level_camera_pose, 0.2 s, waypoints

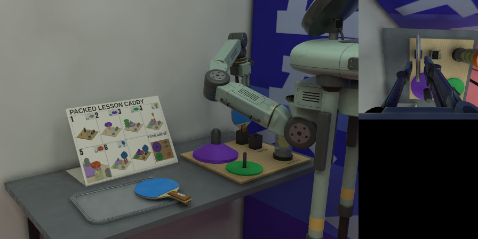R 288 387 1908, 14 98 11, 61 0 -79, 28. Base. Camera 643, 0 26 97, 100 0 0
R572597727514598511561500421028 B500500500

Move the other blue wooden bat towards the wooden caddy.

R572594727514598511561500421028
